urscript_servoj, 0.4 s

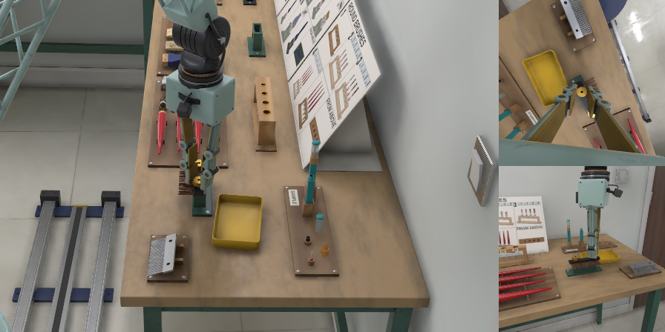R joints 41 36 116 0 29 -6, 547 -445 89, 0 0 -100, 57 82 0, 25. Torso joints 109. Base. Camera -917 -413 1136, 82 -8 -57, -6 -100 5
servoj([0.7108, 0.6227, 2.0164, -0.0011, 0.5013, -0.1071])
rq_move(218)
set_torso([0.109])
set_base([0.000, 0.000, 0.0000])

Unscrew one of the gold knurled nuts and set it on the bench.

servoj([0.7111, 0.6202, 2.0158, 0.0006, 0.5044, -0.7612])
rq_move(234)
